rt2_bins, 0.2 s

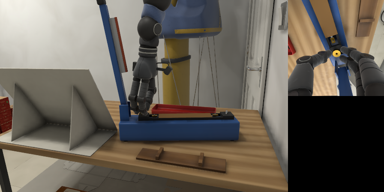R 256 -1003 111, -12 -3 -99, 17 -99 1, 24, tips 0 -24 176, 15 22 178, -15 22 178. Base. Camera 693 -1597 356, -57 78 -27, 81 58 -4

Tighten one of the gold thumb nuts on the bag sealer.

0 128 128 128 128 128 128 212 128 127 128 128 128 128 128 128 128 128 128 128
